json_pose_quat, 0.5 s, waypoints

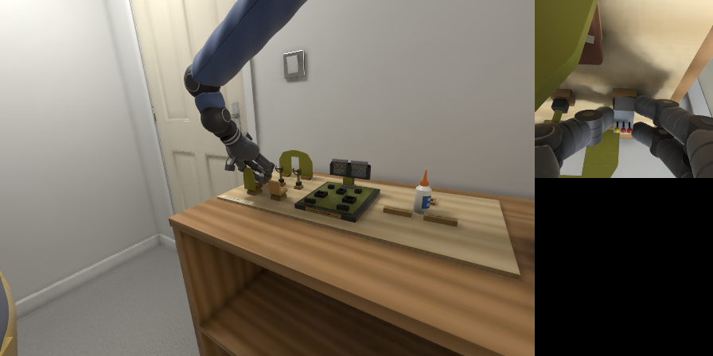R 799 106 43, 65 -3 -76, 6 100 1, 17, tips 0 -21 177, 15 19 179, -15 19 179. Base. Camera 170 -375 277, 77 56 -30, 57 -82 -7
{"arm": {"position": [0.799, 0.106, 0.043], "rotation": [0.349, 0.028, 0.937, -0.005], "gripper": 0.017, "thumb": [0.000, -0.021, 0.177], "index": [0.015, 0.019, 0.179], "middle": [-0.015, 0.019, 0.179]}, "base": [0.000, 0.000, 0.000]}

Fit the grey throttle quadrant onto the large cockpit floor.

{"arm": {"position": [0.800, 0.105, 0.053], "rotation": [0.349, 0.028, 0.937, -0.006], "gripper": 0.001, "thumb": [0.000, -0.010, 0.173], "index": [0.015, 0.010, 0.176], "middle": [-0.015, 0.011, 0.176]}}
